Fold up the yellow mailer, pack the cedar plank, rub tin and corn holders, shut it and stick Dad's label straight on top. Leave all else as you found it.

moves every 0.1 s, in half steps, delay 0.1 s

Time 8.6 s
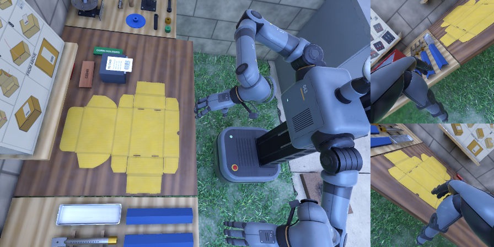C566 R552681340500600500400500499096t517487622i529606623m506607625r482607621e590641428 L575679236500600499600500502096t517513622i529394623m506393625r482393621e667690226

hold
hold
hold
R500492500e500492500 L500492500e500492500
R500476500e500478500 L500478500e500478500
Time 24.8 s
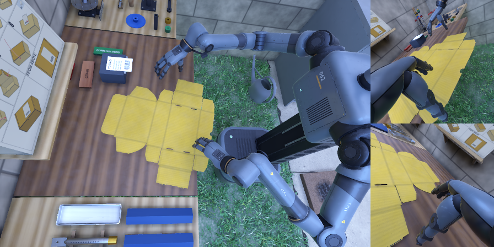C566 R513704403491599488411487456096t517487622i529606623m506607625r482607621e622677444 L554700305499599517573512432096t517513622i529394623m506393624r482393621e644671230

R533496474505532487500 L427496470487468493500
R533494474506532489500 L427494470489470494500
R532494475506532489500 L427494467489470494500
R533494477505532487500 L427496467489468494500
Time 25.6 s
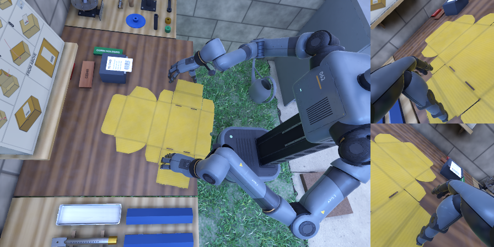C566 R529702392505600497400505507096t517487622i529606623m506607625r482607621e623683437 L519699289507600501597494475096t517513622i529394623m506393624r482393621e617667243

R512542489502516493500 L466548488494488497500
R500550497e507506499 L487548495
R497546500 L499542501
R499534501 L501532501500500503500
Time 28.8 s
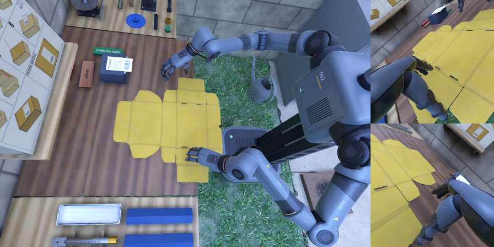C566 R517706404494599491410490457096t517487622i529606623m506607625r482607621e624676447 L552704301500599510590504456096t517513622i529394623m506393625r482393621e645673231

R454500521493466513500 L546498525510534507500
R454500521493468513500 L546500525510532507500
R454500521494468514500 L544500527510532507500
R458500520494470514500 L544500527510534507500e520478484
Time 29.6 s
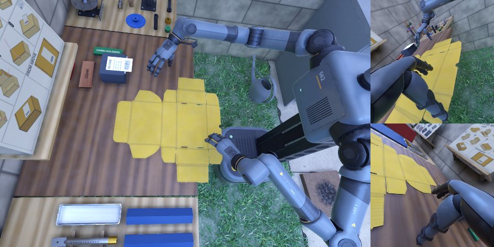C566 R502706411485596478435474428096t517487622i529606623m506607625r482607621e611669442 L572704313498597525555522419096t517513622i529394623m506393625r482393621e655667225

L526498516506518503500
L507498504503506500500
hold
hold
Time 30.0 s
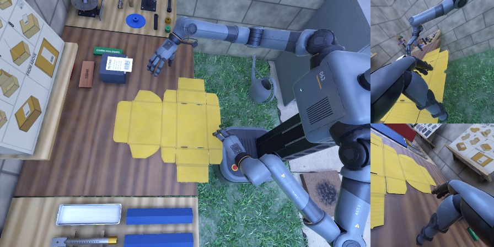C566 R502706411485597478435474429096t517487622i529606623m506607625r482607621e611669442 L577704316498596529545526415096t517513622i529394623m506393625r482393621e656666225

hold
Rt517508502i501506497m500503499
Rt548538498i502517491m500515497r499507497
Rt560569481i503530480m500526492r498521491
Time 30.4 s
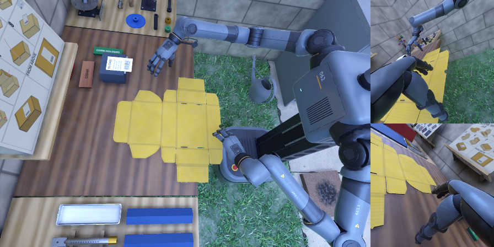C566 R502706411485597479435474429096t535496624i529610622m506611624r482608621e611669442 L577704316499596529545526415096t517513622i529394623m506393625r482393621e656666225

Rt541590461i504532476m500535484r497526486
Rt499585454i503522481m500528484r497527481
Rt481555467i501510490m500516488r498517486
Rt478526485i501504495m500510491r499510490
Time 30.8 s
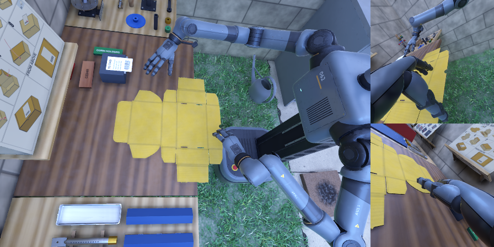C566 R503706411485597479435474429031t570595578i533638602m506647608r479639602e611669442 L577704316499596529545526415096t517513622i529394623m506393625r482393621e656666225

Ri501505494m500506494r499505495
Rt494503499
Rm500501498 Lt517492502i501494497m500496499
Rm500502497 Lt548462498i502483491m500485497r499493497
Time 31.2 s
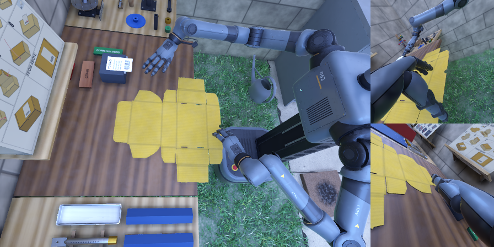C566 R503706411485597478435474429027t559603574i533640600m506653602r478644597e611669442 L577704316499596529545526415096t520512622i529393623m506393625r482393621e656666225

Ri500500499m500502497 Lt560431481i503470480m500474492r498480491
Rm500502498 Lt541410461i504469476m500465484r497474486
Lt499415454m500472484r497473481
Ri501504495 Lt481445467i501490490m500483488r498485489
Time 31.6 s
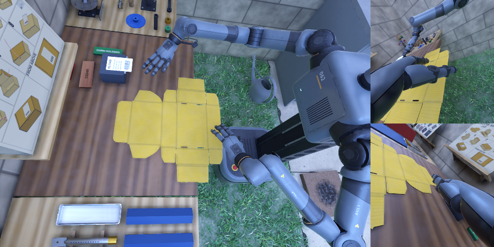C566 R503706411485597478435474429026t558603574i533638602m506653602r478644597e611669442 L577704316499596529545526415047t581424589i532364604m506357611r479367608e656666225

Rm500502497 Lt479474485i501495495m500490490r499490491
Lt488492496i501495494r499494495
R500506500m500501499 L501508501t494497499
R499540496m500499501 L500546508
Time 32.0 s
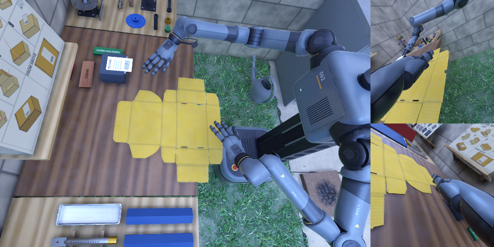C566 R502707411485597479435474429028t558603574i533640600m506655600r478644597e611669442 L577704316499596529545526415028t559397574i533360600m506347601r478356598e656666225

R497574491 L498584513i500500499r500499499
R497582491i500500499m500499501 L497588514r500500499
R499570493 L500574511
R500552497500502500500i500500499 L501552507i501496495
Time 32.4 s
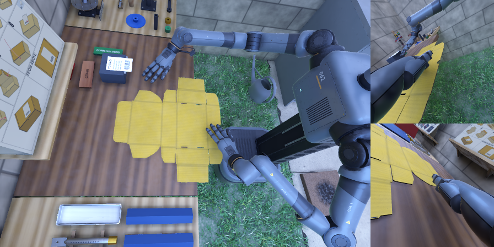C566 R502723409486597478435474428026t558603574i533638602m506653601r478644597e610673436 L577722319499596529545526415026t558397574i533362602m506347601r478356597e656674230

R501534499i501504495m500499500 L501534501
R500516500 L500528500499500499500
R500506500 L500526500r500500501
hold
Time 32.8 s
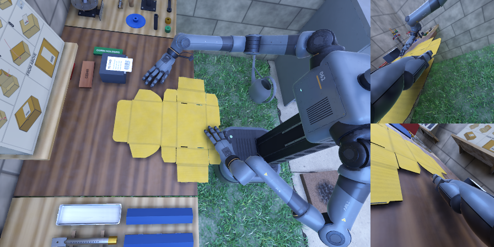C566 R502728409485597478434474429026t558603574i533639601m506652601r478644597e610674435 L577729319499596529545526414027t558397574i533360600m506347601r478354595e656676231

L500504500
Lr500502502
Lr500504504
L500502500r500503503
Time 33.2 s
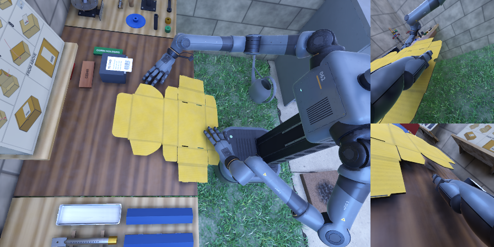C566 R502728409485597478434474429026t558603574i533640601m506652601r478644597e610674435 L577729319499596529545526415027t558397574i533360600m506347601r478355596e657676232

L500504500r500501501
R502500496 L500506500r500502501
R501502472497500503500
R497506445494500505500
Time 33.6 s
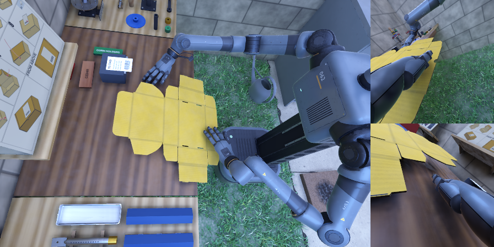C566 R502728408485596478434474429026t558603574i533640601m506652601r478644597e610674435 L577730319499596529545526414027t558397574i533360600m506347601r478355596e656676232

R496508432493500507500 Lr500501501
R498508431491500508500 Lr500500501
R499508432491500508500
R499508438493500507500 L500496500r500501502
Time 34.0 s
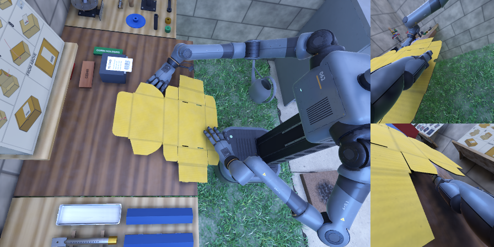C566 R501730391479594472436465431026t558603574i533640600m506652601r478644597e612679429 L577730319499596529545526414027t558397574i533360600m506347601r478354595e656676232

R498504463496500504500 L494474503500498500500r500504505
R499498487 L484456509499496501500
R500494500m500501500 L468468525497490503500r500502502
R501494501 L454490535497484503500r500499499
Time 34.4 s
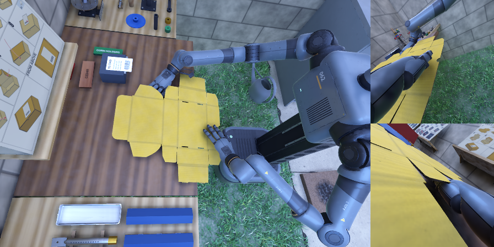C566 R501730386478593470437463432027t558603574i533640600m506653601r478644597e612681428 L573723322497596528548526416027t558397574i533360600m506347601r478358599e654677233

R500494500 L446500539497480503500
R500494500 L446502539497480503500i500500499
R500494500t499501500 L451508535498482504500
R500496500 L462514530498486504500
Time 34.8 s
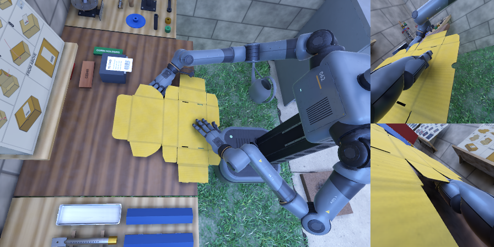C566 R501729386478593470437463432027t558603574i533640600m506653601r478644597e612681428 L562724329492596525558525422027t558397574i533361601m506347601r478356597e649684240

R500494500 L478524518i501496495
R497492500500498500500t500500501 L491532505r500501501
R486484494503484503500t501499500 L499528499499498499500m500501501
R478470485504472504500i500503495 Li500496495m500502503
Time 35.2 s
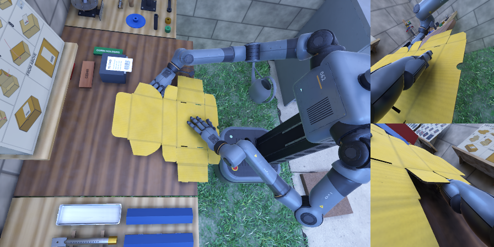C566 R500727386478593470441463428027t559603574i533640601m506653601r478644597e609678427 L558727333486595526560529426028t558397574i533360600m506344598r478351591e648689247

R489452477503466503500t499501500i500504495 Li500497495m500503504
R511442473501462501500t498501500i501504494 L503518497i500497495r501505506
R530440474501462501500i501504494 Li500500499m500505506
R545446477500464500500t501500499i500503494 Lm500506507r501507510
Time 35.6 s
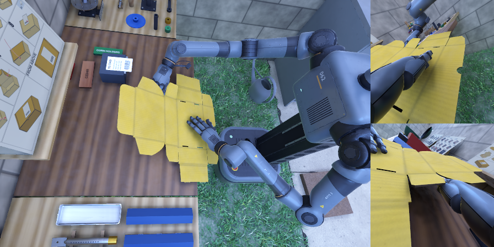C566 R502715381485593466463463415026t554605574i533641599m506653601r478644597e602671425 L558726333483595528560532427029t558397574i533359599m506343596r477348586e649690247

R559458483500464494500t505499499i500500499e506492524 Lm500506508r501510513
R568470485502466490500i500500499e510496529 Li500496495m500507508r501512515
R573488487503474483500t508497500 Lm500508509r501512516
R573504487504480475500t506498500 Lm500506507r502513516
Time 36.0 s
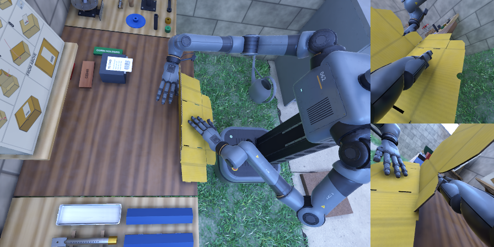C566 R517708377500593464481465408026t553605574i533642596m506653601r478644597e604671430 L558726333482594528559533426028t558397574i533360601m506345599r477350589e650690246

R553524478507484469500t507497500 Lm500508508r501513515
R534540466511484468500t508497500 Lm500507508r502513514
R521544464511484468500t507497500 Lr501512512
R518542475512486469500 Li500498497
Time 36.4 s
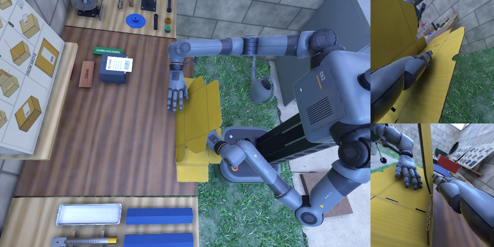C566 R527714372526592471485475404029t559603574i533642596m506653601r478644597e600669424 L558727333485595527560531426027t558397574i533359599m506348602r478357599e648690247

R524528505514488474500t504498500 Li500498496r501509509
R531510536513490476500 Li500497496m500505505
R537498548512494483500t503499500 Li500497495r501508508
R538494538509496492500t503499500i500500501 Li500499498m500504504
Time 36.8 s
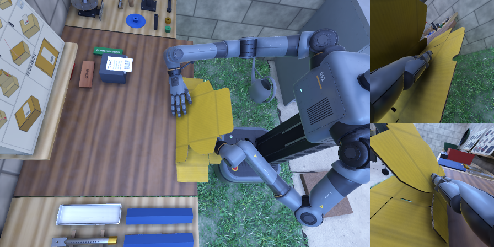C566 R534717377544588482488486402031t562601574i533644595m506653601r478644597e598667423 L558727333485595527560530426027t558397574i533359599m506348603r478357599e648690247

R539494527507496496500t503499500i500499502 Li500500499
R539496518506494497500t498501500 Lr501508507
R528500509t499501500i500497504 Li500498497r501507507
Rt495502500i499496506m500496504
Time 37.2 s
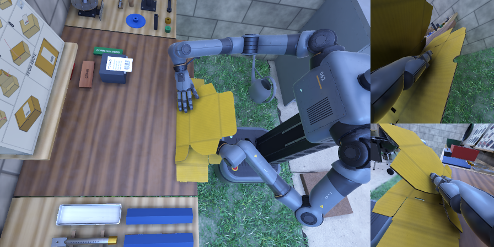C566 R541714381546587485488489401034t562602574i534647591m506657596r478644597e604670431 L558727333485595527559531425026t558397574i533360600m506348603r478357599e648689246

Rt496502500i499495507m500495506 Li500497496m500503503r501506507
Ri499494508m500494507 Li500497495r501506506
Ri499494508m500495506 Li500497495m500503503
Rt500500501i499493508m500495506 Li500497494m500503503
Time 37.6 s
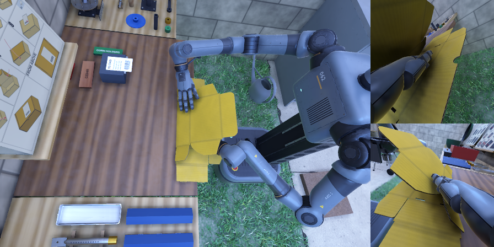C566 R541714381546587484488489401032t559603574i534647592m506656597r478644597e604670431 L558727333485595527559531425027t558397574i533359599m506348602r478356598e648689246

Rm500494507 Li500497494
Ri499493508 Li500497495r501506506
Rt498501500i499492509m500494507 Li500499500
Rt499501500i499491510m500494508 Li500502503m500504504
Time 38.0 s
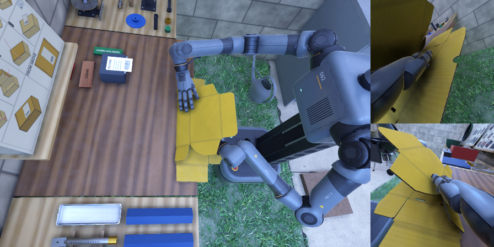C566 R541714381546587484487489401032t559603574i534646592m506655598r478644597e604670431 L558727333485595527559530425029t558397574i534356593m506347601r478356597e648689246

Ri499490510m500493508 Li500502503m500504505
Rt500500499i499490510m500492509
Rt499500500i499490510
Rm500493508 Lm500504504
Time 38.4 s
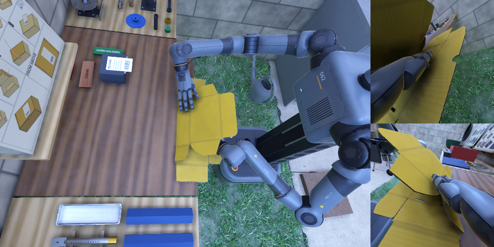C566 R541714380546587484487488402029t558603574i533644595m506654600r478644597e604670431 L558727333485595527559530425028t558397574i533357596m506347601r478356597e648689246

R503512500i499490509m500493508 Lr501505506
R486516485500496506500m500492508
R470520468497498511500i499490510m500493507
R459522456497500511500m500495505 Lm500504505
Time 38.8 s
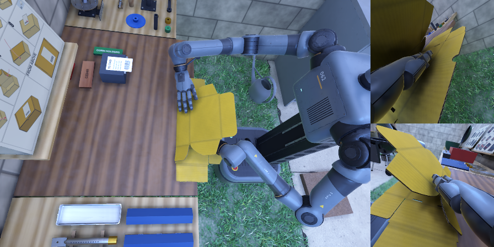C566 R538715378543588480487484402024t557603574i533639599m506649606r478644597e602670428 L558727333485595526559530425028t558397574i533357596m506347601r478356598e648689246

R453518453497502511500m500497503 Lr501504505
R454504466495506518500i499495505m500504496 Lr501504504
R458488485491508525500i500497503m500506494
R467470512489512529500t501500500i500499501m500506494 Lm500504505r501506506
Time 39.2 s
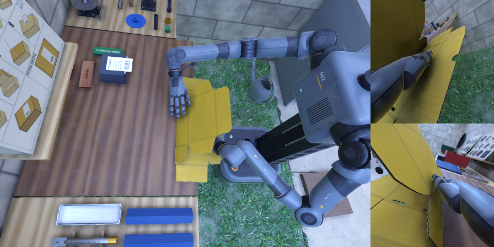C566 R528716370530591473486477404022t557603574i532634605m506650605r478644597e599669422 L558727333485595527560530426028t558397574i533357596m506347601r478356598e648690246

R476462533491514531500i500504496e535514555 Lr501504504
R472468540491518528500i501507494e534510551
R458480534491520525500i501507494 Lm500505505
R447498520495522521500m500500499 Lr500503503
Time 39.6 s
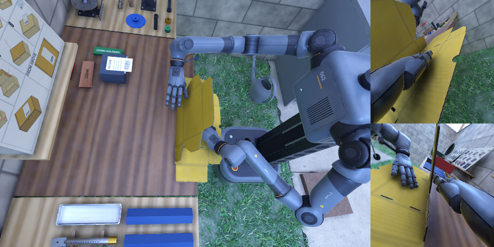C566 R521709378506593465479467408026t558603574i533640600m506653602r478644597e605671431 L558727333485595527560530426028t558397574i533357596m506347602r478357599e648690247

R440512510500522514500i500503497 Lr500503502
R439518508500522511500 Lm500503503r500503502
R437518512500524511500 Lr500502500
R445516532501528510500 Lm500503503r500501499
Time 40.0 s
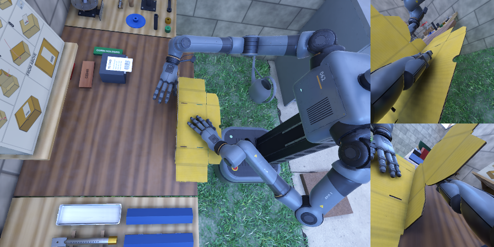C566 R509711380493593464469464412028t558603574i533642597m506652601r478644597e604671429 L558727333485595527560530426028t558397574i533357596m506348602r478357599e648690247

R460512554501528507500 Lm500503503r500501499
R492504573501526504500 Lr500502500
R520494583501522501500 Lr501504502
R544484585501516499500 Lm500505506r500503502
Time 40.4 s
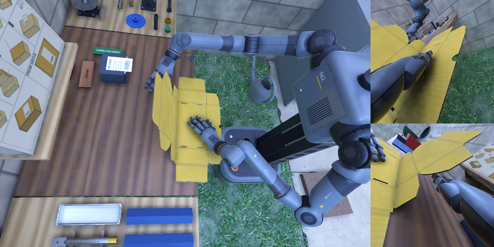C566 R505712395481593468452463420028t558603574i533643597m506652601r478644597e610674436 L558727333486595526560529425029t558397574i533357596m506345599r478355594e648690247

R557478578503510497500 Lm500506507
R564474571506504497500e567496566 Lr500502503
R566470564506498497500e562488560 Lr500502504
R568464540504486496500e545484545 Li500501501m500507508
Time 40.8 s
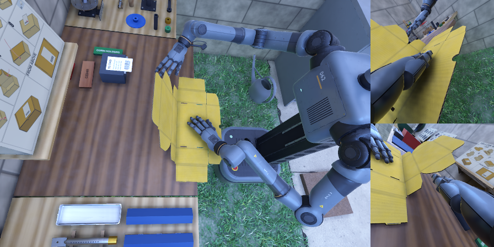C566 R519706411481594472448466421028t558603574i533643597m506652601r478644597e625674450 L558727333486595526560529426029t558397574i533357596m506346599r478355594e648689247

R567460516506472495500e526478533 Lr500503504
R564458503509464495500 Lm500507508r501503504
R562460499509462495500 Lm500507508r501503504
R561460498509464495500 Lm500508508r501504505
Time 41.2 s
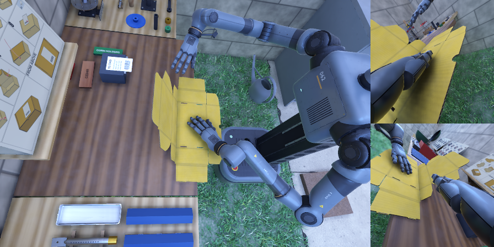C566 R534696414489596475468472409028t558603574i533643597m506652601r478644597e630669456 L558727333486595527560530426029t558397574i533358597m506346600r478356595e648690247

R557462496506466495500 Lr501505506
R534476498504478496500 Lr501504505
hold
Lr501504505
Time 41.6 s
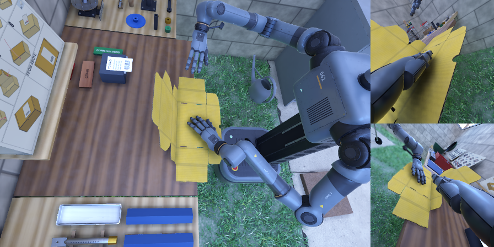C566 R542691413495597477482477404028t558603574i533643597m506652601r478644597e631666458 L558727333486595527560530426028t558397574i533358597m506347601r478356597e648690247

hold
Lr501504505
Lm500507508r501503504
hold
R496504498
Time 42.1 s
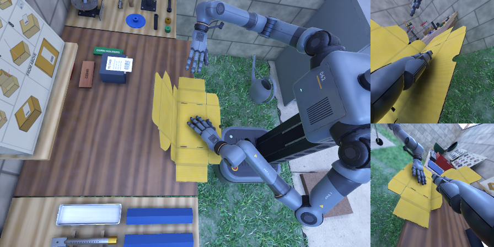C566 R542691413496597477482476405028t558603574i533643597m506652601r478644597e630666458 L558727333485595527560530426028t558397574i533358597m506347601r478356597e648690247

hold
Lr500503503
hold
Lm500507507
Rt503498501i500499502m500500501
Rt516485509i499491510m500494507r500498502
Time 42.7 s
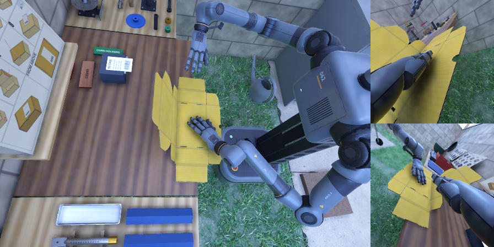C566 R542691413496597477482476405028t558603574i533643597m506653601r478644597e630666458 L558727333485595527560530426028t558397574i533358597m506347601r478356597e648690247

Rt522457527i498481518m500483515r501489510
Rt505428542i497472521m500469519r502479517
Rt465410542i497474517m500467516r503474518
Rt440422525i498481510m500474509r502480512 Lr501503504
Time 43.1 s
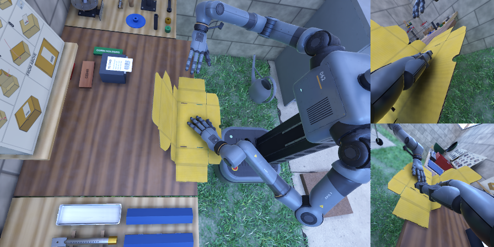C566 R542691413496597477482476405064t570539615i530615620m506624621r480625613e630666458 L558727333485595527560530426028t558397574i533358597m506347601r478356597e648690247

Rt452450508m500484504r502484507
Rt471475497m500491501r501489504 Lm500508508
Rt489490497 Lr500502503
Rm500498500
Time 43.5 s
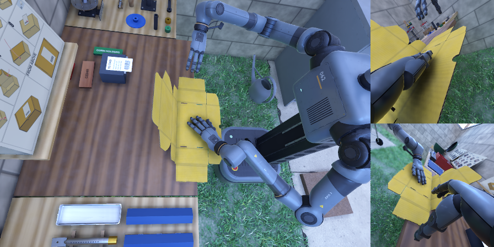C566 R542691413496597477482476405096t520488622i529607623m506607624r482608620e630666458 L558727333485595527560530426028t558397574i533358597m506347601r478355597e648690247

hold
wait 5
Lr501503503
hold
Lr501503502
